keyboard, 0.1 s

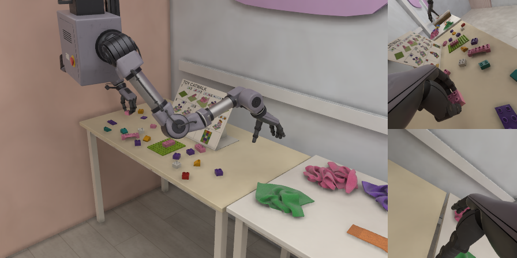R 312 714 1511, 0 100 0, 86 0 51, 96, tips 15 -12 123, 26 105 124, 5 106 125, -16 106 122, -40 102 103. L -383 857 2163, 0 100 0, -83 0 56, 25, tips 15 -25 124, 22 -66 125, 5 -65 126, -12 -41 57, -27 -39 52. Base. Camera 910, 0 41 91, 100 -1 0

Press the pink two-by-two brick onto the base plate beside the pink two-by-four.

L> x15
